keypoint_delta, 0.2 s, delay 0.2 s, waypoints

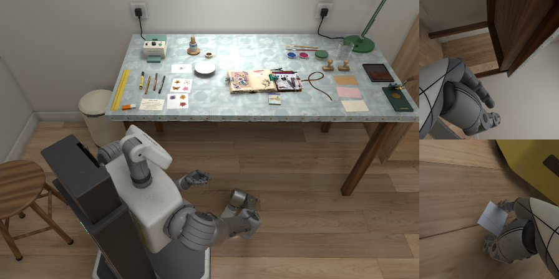R 112 1658 808, 15 98 11, -73 19 -65, 16, tips 22 65 122, 27 148 112, 6 47 80, -11 44 71. L -19 1188 804, 75 -42 -51, -60 -10 -80, 2, tips 16 -37 134, 17 -64 136, 7 -47 80, -11 -44 71. Camera 1666, 0 75 67, 100 0 0

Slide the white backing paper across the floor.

R504502502497500499503499505t500500500i501498502m500500500r500500499 L500500500497501496502501503t500500500i500500500m500500500r500500499
